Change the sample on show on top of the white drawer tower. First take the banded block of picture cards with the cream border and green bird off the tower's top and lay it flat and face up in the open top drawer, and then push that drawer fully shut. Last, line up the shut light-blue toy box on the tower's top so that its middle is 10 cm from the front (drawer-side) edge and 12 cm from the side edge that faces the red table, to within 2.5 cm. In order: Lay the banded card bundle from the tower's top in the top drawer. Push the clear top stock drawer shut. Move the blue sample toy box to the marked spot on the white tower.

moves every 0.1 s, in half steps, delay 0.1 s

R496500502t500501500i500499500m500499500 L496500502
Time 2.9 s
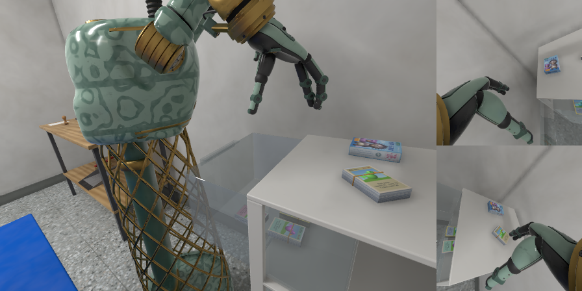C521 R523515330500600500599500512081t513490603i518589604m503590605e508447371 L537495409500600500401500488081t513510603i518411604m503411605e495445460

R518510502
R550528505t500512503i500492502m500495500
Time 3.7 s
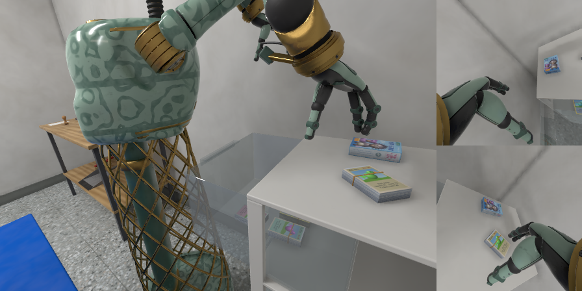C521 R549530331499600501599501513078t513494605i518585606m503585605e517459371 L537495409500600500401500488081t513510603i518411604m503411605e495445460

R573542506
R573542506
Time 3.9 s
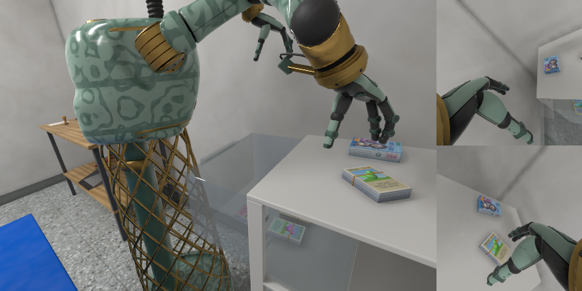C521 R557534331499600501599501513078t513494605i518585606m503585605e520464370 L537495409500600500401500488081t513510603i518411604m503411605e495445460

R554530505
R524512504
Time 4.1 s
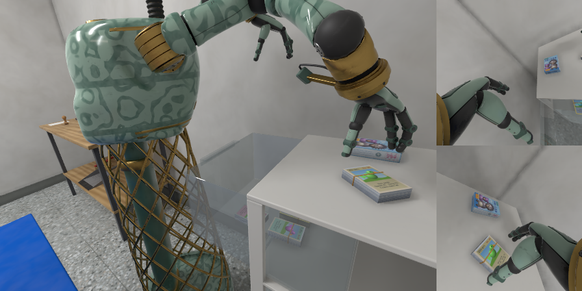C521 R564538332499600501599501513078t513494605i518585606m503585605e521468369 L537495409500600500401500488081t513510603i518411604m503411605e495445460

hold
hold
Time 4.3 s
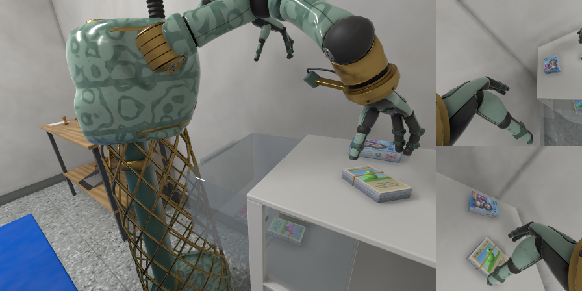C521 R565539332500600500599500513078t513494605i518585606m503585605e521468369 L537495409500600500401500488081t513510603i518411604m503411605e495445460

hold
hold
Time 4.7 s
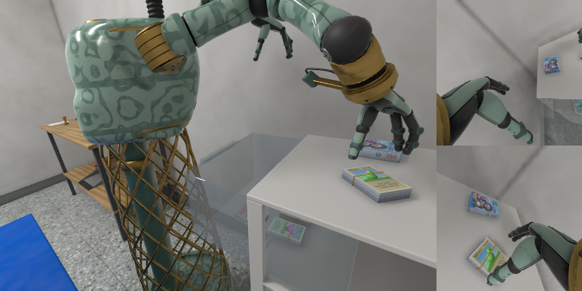C521 R564538332500600500599500513078t513494605i518585606m503585605e521468369 L537495409500600500401500488081t513510603i518411604m503411605e495445460

hold
hold
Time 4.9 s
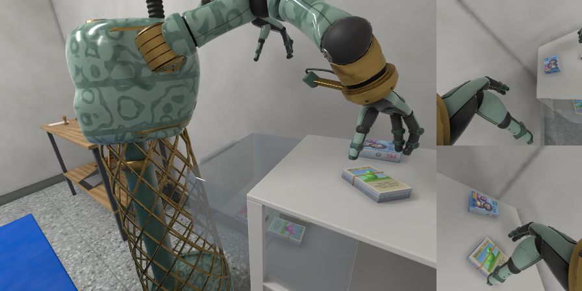C521 R564539332500600500599500513078t513494605i518585606m503585605e521468369 L537495409500600500401500488081t513510603i518411604m503411605e495445460

R496504502
R495536504
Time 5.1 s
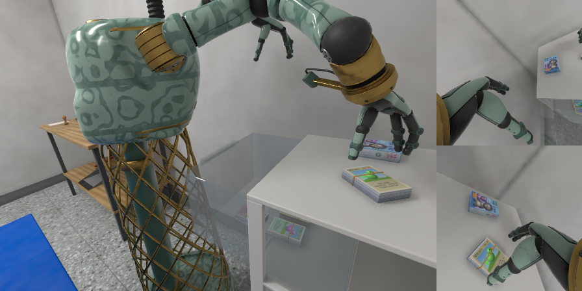C521 R564539332500600500599500513078t513494605i518585606m503585605e521468369 L537495409500600500401500488081t513510603i518411604m503411605e495445460

R495566504
R496562502e513550492
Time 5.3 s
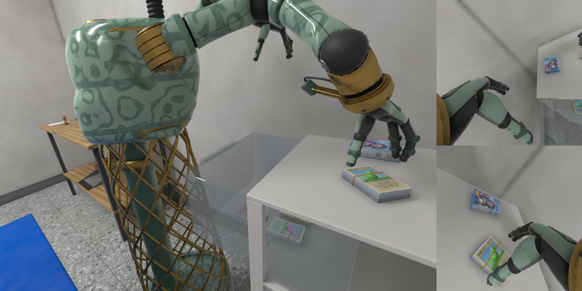C521 R564546332500600500599500513078t513494605i518585606m503585605e523473367 L537495409500600500401500488081t513510603i518411604m503411605e495445460

R497544501
R496522502
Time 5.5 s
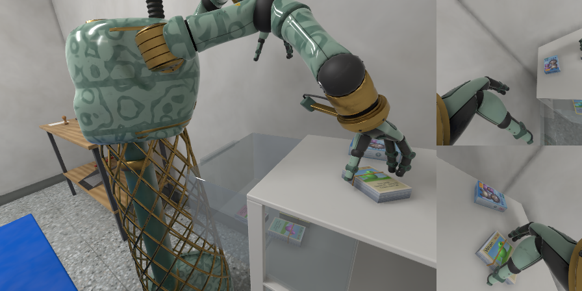C521 R564551332500600500599500513078t513494605i518585606m503585605e524477367 L537495409500600500401500488081t513510603i518411604m503411605e495445460

R496504502498500499500
hold
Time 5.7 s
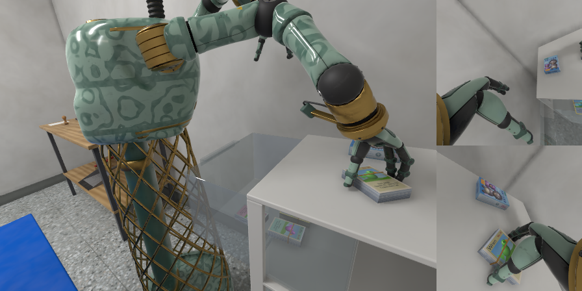C521 R564552332500600500599500513078t513494605i518585606m503585605e524477367 L537495409500600500401500488081t513510603i518411604m503411605e495445460

Rt500504500i500496500m500496500
Rt500512500i500489500m500488500
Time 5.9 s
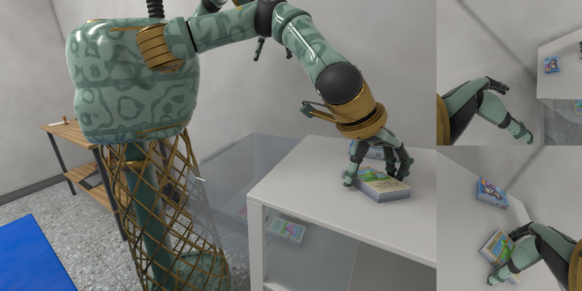C521 R564552332500600500599500513076t513495605i518583606m503584605e524477367 L537495409500600500401500488081t513510603i518411604m503411605e495445460

Ri500489500m500488500
Rt500510500i500490500m500489500
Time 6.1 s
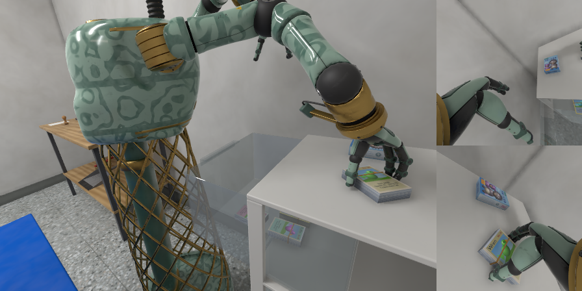C521 R564552332500600500599500513059t513504605i518575606m503575605e524477367 L537495409500600500401500488081t513510603i518411604m503411605e495445460

Rt500501500i500499500m500499500
Rt500508500i500496500m500498500
Rt501516499i500492499m500496499
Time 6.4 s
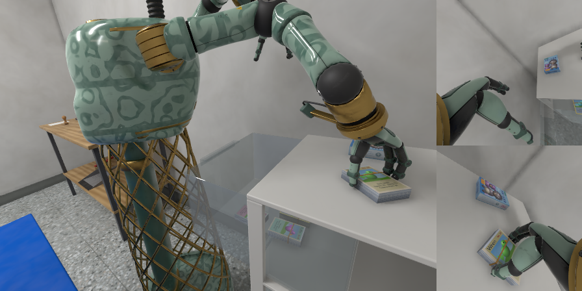C521 R564552332500600500599500513054t513506605i518573606m503573605e524477367 L537495409500600500401500488081t513510603i518411604m503411605e495445460

Rt501519498i500489499m500494499
R498496503t501519498i500487499m500492499
R498486503t501520498m500491499
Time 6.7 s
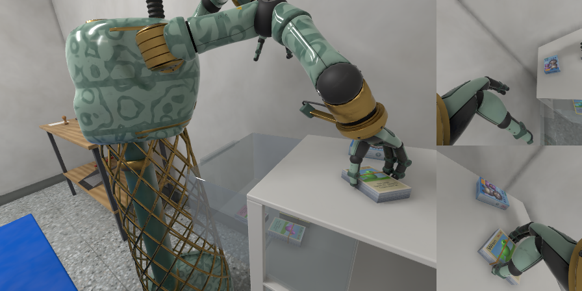C521 R564552332500600500599500513053t513507605i518572605m503573605e524477367 L537495409500600500401500488081t513510603i518411604m503411605e495445460

R496470502i499487499
R496450502
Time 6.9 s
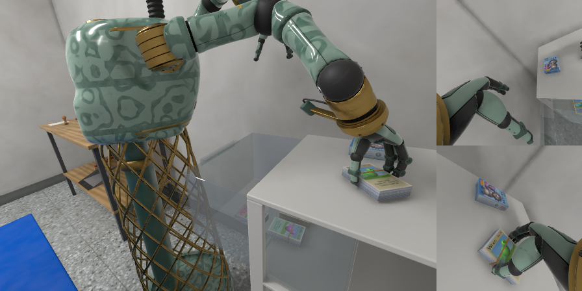C521 R564549332500600500599500513053t513507605i518572605m503572605e523475368 L537495409500600500401500488081t513510603i518411604m503411605e495445460

R496440502
R496458502
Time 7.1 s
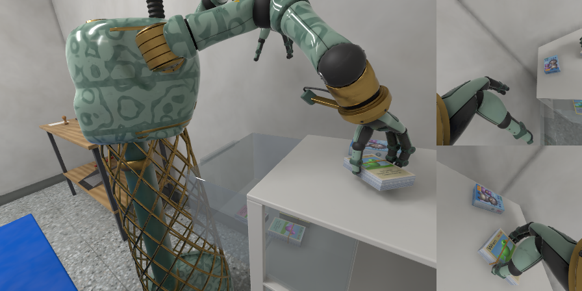C521 R564543332500600500599500513053t513507605i517572605m503572605e522471369 L537495409500600500401500488081t513510603i518411604m503411605e495445460

R496484502
hold
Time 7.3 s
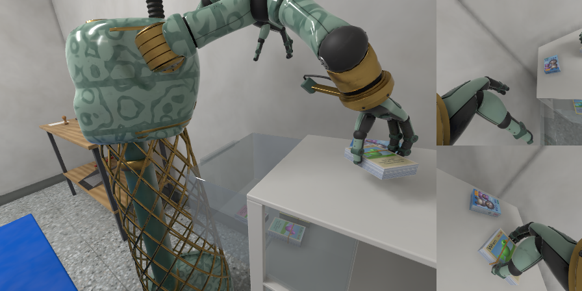C521 R564541332500600500599500513053t513507605i517572605m503572605e522470369 L537495409500600500401500488081t513510603i518411604m503411605e495445460

hold
R476500542500486500500 L471530514502512508500
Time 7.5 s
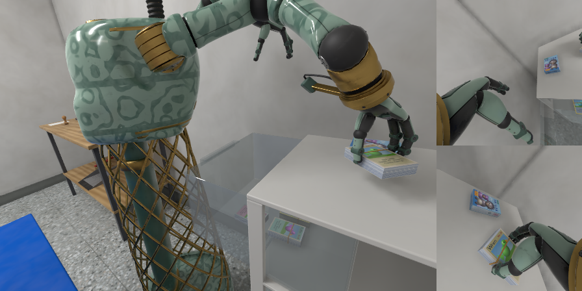C521 R564541332500600500599500513053t513507605i517572605m503572605e522470369 L537495409500600500401500488081t513510603i518411604m503411605e495445460

R454500582500474500500 L440558527505524518500
R446498598500470500500 L429568537505526521500
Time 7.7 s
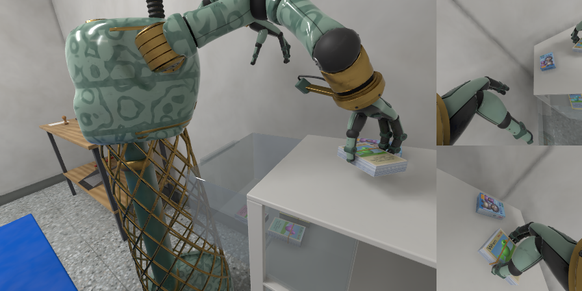C521 R560541340500600500597500523053t513507605i517572605m503572605e520467375 L531501411494600503400494496081t513510603i518411604m503411605e496446465

R446498598500468500500 L429568537504526522500
R445500596502468501500e475470536 L431568531506528523500
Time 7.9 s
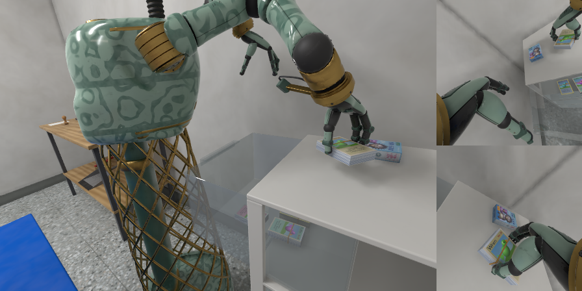C521 R554541351501600499594499534053t513507605i517572605m503572605e518465382 L524509416486599505401486506081t513510603i518411604m503411605e496448469

R447502592502468501500e470454519 L432568526506528523500
R448500591502468501500e468452515 L432568526506526523500
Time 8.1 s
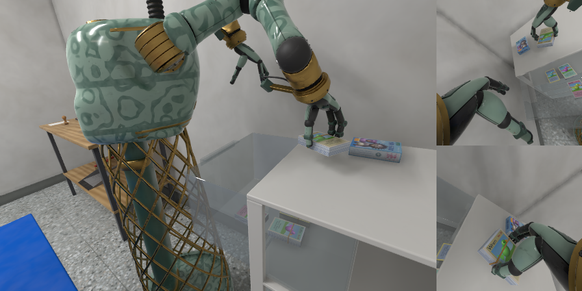C521 R549541361501600499590500545053t513507605i517572605m503572605e515460384 L516516419479597509404477516081t513510603i518411604m503411605e498450472

R447500592502468501500t500520497i500487499e467456514 L433568527507526522500
R446500594502468501500e466462511 L432570529507528522500
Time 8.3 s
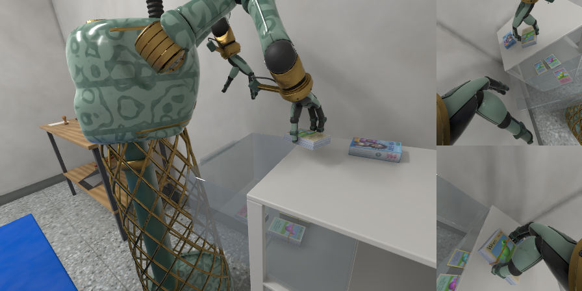C521 R544541371501600499584500555053t513507605i517572605m503572605e511455386 L509524422472595514408469525081t513510603i518411604m503411605e500453474

R445502596502468501500e469466506 L431570531506528523500
R446506594502466501500e477474502 L431568531506526523500
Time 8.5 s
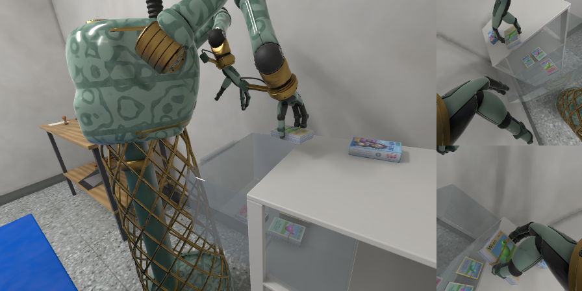C521 R538541381501600499577500564053t513507604i518572605m503572605e507451387 L501532426466592520414461534081t513510603i518411604m503411605e502457475

R450516589502466501500e491488499 L435570528504526522500
R460542574502472501500e516516498 L444574522505524521500
